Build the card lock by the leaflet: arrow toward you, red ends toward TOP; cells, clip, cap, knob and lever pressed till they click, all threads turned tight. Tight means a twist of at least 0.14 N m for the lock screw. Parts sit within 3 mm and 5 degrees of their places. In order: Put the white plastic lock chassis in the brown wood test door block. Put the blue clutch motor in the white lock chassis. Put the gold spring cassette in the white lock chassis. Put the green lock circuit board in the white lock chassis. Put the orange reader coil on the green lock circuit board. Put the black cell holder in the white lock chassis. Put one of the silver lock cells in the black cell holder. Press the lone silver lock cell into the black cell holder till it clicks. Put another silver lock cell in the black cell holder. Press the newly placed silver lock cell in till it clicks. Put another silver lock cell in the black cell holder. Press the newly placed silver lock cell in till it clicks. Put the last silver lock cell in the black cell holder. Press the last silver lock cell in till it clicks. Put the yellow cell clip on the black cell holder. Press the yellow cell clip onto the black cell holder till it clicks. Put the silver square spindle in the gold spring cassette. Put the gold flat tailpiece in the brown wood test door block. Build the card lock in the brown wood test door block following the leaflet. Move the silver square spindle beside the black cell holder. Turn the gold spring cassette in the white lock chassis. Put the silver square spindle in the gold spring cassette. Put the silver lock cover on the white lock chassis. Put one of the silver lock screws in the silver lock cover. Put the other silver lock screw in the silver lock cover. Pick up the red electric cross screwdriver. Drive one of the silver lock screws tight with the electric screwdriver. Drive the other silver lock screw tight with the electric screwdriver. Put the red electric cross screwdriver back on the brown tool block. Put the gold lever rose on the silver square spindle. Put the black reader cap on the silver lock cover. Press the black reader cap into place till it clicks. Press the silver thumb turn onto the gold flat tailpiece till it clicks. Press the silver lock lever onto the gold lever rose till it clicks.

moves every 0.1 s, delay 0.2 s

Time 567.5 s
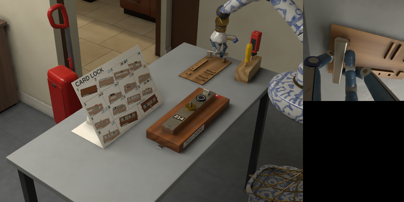C534 R587780767492600495419490443050t500459648i479492630m526478620e634668719

R500503498505500502500t498516497
R500503498504501502500t498516497
R500502498503501501500t498516497m495506509
R501503498502500500500t499511498i493488487m497504506
Rt500503500i498497498m499501502
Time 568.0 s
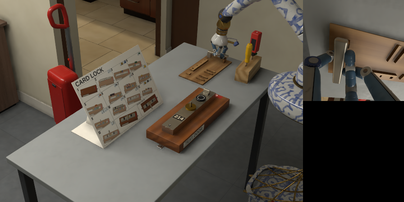C534 R588782766489599502418493443050t500458648i479492629m526478620e634666717

R500500500501500500500t500499500i501500500m499501500
Rt500499500i501500500m498501500
Rt500499500i502500499m497502501
Rt500498501m496502503
Rt500483502i517507508m478515518
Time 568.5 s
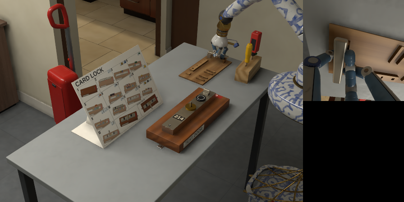C534 R588782766489599504418494443050t500456648i481494631m526478618e634666716

Rt500470500i529514512m456528525
Rt500470498i538519513m449535523
Rt500479497i541520508m453533515
Ri536517504m466525506
Rt500496499i529514502m475517502
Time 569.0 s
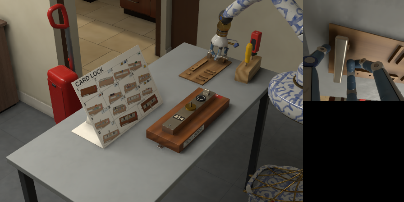C534 R588782766489599504418494443055t500425648i512510644m485505643e634666716

Ri518509500m484511501
Rt500498499
Rt500499500m496503500
Rt500501500
Rt500503500
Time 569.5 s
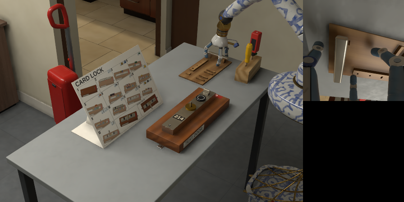C534 R588782766489599504418494443111t500420647i547528646m453527647e634666716

Rt500505500i501500500
Rt500506500
Rt500506500
Rt500505500
Rt500504500
Rt500504500
Rt500504500
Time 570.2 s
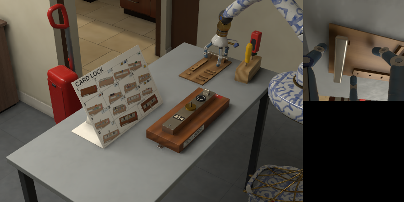C534 R588782766489599504418494443106t500428647i548528647m453527647e634666716

Rt500504500
Rt500504500
Rt500504500
Rt500505500
R500499500t500505500
R500496500t500505500
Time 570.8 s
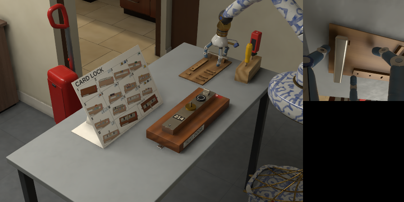C534 R588782766489599504418494443101t500435647i548528647m453527647e634666716

R500492500t500504500
R501490499t500504500
R501489499t500504500
R500488500500499500500
R499488501499498499500t500502500i497499500m502499500e500497495
